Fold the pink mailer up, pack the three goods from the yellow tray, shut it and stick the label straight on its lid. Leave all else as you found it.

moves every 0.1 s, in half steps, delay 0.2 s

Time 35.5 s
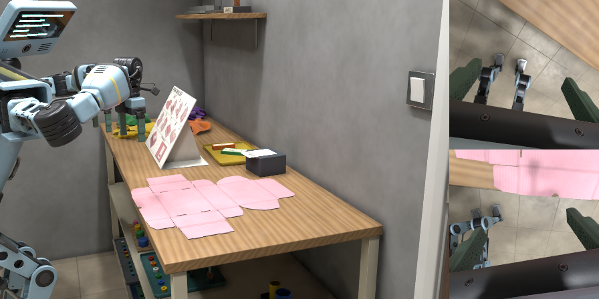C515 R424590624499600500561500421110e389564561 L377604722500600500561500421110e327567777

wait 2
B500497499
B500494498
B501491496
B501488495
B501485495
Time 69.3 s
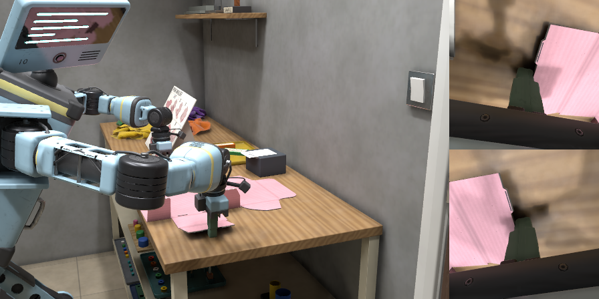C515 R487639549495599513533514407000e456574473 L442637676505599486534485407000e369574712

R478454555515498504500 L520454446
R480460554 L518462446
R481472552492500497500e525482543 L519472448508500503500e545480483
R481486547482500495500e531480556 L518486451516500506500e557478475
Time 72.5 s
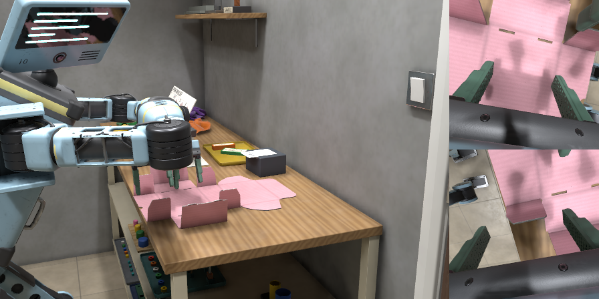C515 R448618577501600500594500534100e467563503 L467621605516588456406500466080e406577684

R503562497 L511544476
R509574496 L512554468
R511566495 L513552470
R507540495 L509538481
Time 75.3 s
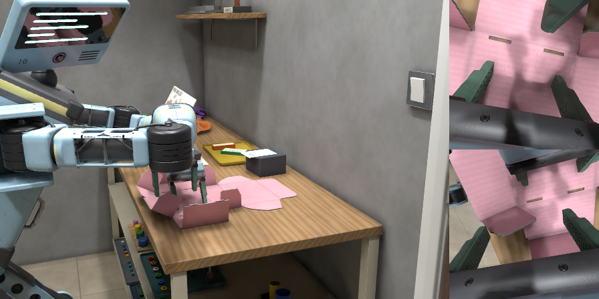C515 R459621580500600500594500534100e467565504 L471637597517588456406501465080e410586677

R575478528e502488521
R595494533e504496533
R597500532
R597506532
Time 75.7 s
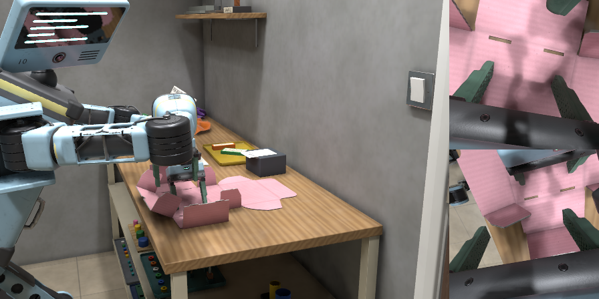C515 R464614583501600500594499534100e468562506 L471637597517588456406501465080e410587677

R597512532
R597520532
R589530529500500500500
R560558518e499522538
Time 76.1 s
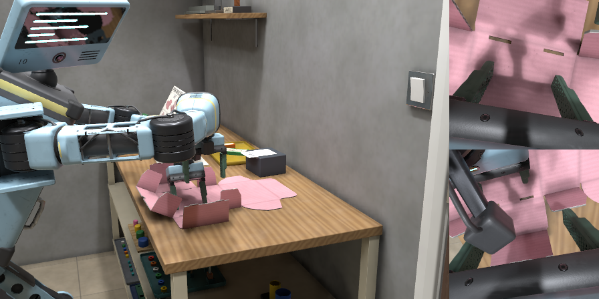C515 R485615590500600500594500534100e468563515 L471637597517588456406501465080e410587677

R528580505
R506578498
R498558496
R491532495
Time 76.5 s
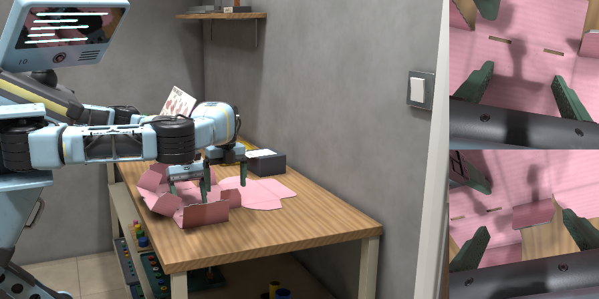C515 R497626594500600500594500534100e468568523 L471637597517588456406501465080e410587677

R486512493
R482496493
R480482494
R474474491
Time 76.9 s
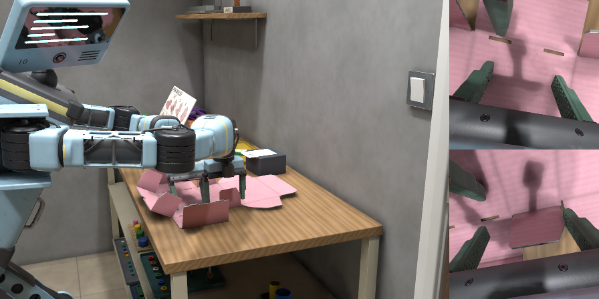C515 R496634593501600500594499533101e468572521 L471637597517588456406501466080e410587677

R467470488
R454470485e501478478
R447474484497496503490
R452484479498486505500
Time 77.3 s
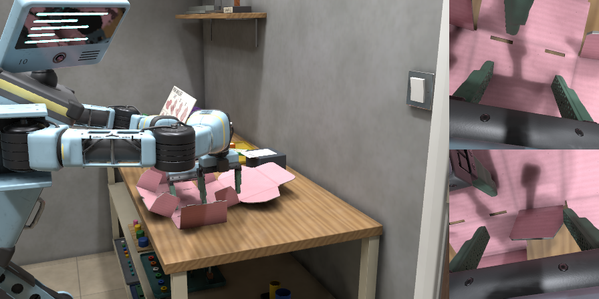C515 R492628592502600501594497533102e468569517 L471637596516588456406501466080e410587676

R457494477496474506487
R465500476496466506500
R468506477496462506488
R473512479498464505500
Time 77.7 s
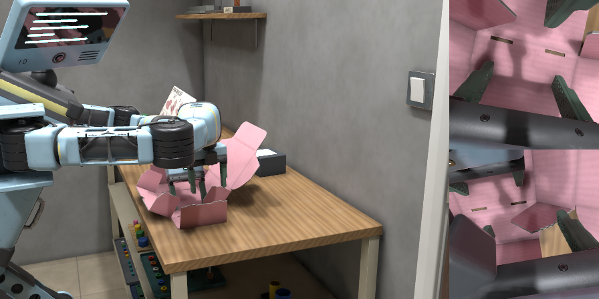C515 R483622588503600501591497542080e468566512 L471637596516588456406501466080e410587676

R478514484497468503500
R480516489497480503500
R482516495
hold
